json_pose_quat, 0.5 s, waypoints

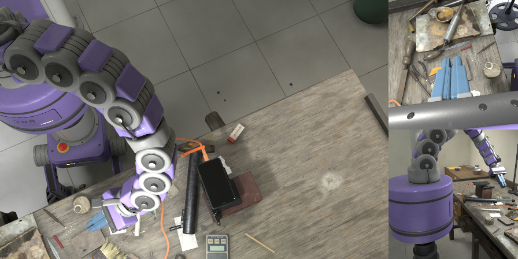R 484 156 225, 24 -72 -65, -95 -31 -1, 4. Base. Camera 620 374 1448, -28 5 -96, 14 99 2
{"arm": {"position": [0.484, 0.156, 0.225], "rotation": [0.243, 0.735, -0.536, 0.338], "gripper": 0.004}, "base": [0.000, 0.000, 0.000]}

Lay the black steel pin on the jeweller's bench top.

{"arm": {"position": [0.483, 0.159, 0.225], "rotation": [0.243, 0.734, -0.535, 0.339], "gripper": 0.000}, "base": [-0.042, 0.090, 0.000]}
